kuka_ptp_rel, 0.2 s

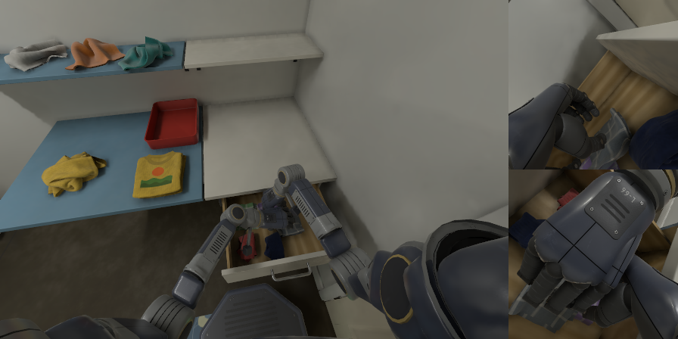R joints 30 20 -45 77 26 -84 -79, 446 -178 681, 9 -41 -91, 0 91 -41, 28, tips 15 25 125, 21 68 125, 4 68 125, -13 69 122, -27 71 109. L joints -37 15 4 61 61 -53 -99, 372 -178 679, 15 -38 -91, 18 92 -35, 29, tips 16 -25 124, 21 -68 125, 4 -69 125, -13 -69 122, -27 -71 109. Torso joints 557. Base. Head -10 52. Camera 106 -23 1412, 61 -10 -79, -17 -98 -1

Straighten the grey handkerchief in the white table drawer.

R: PTP_REL {A1 -0.03, A2 -0.05, A3 -0.02, A4 0.11, A5 -0.05, A6 -0.04, A7 0.08}
R: GRIP(28.1)
L: PTP_REL {A1 0.44, A2 -0.98, A3 -0.19, A4 4.10, A5 -1.79, A6 -1.81, A7 3.14}
L: GRIP(55.9)
L: SET_thumb({thumb_x -0.9, thumb_y 16.7, thumb_z -0.6})
L: SET_index({index_x 0.7, index_y -16.3, index_z 0.2})
L: SET_middle({middle_x 0.2, middle_y -16.2, middle_z 0.1})
L: SET_ring({ring_x 0.2, ring_y -17.0, ring_z -0.2})
L: SET_little({little_x 0.1, little_y -17.0, little_z 0.0})
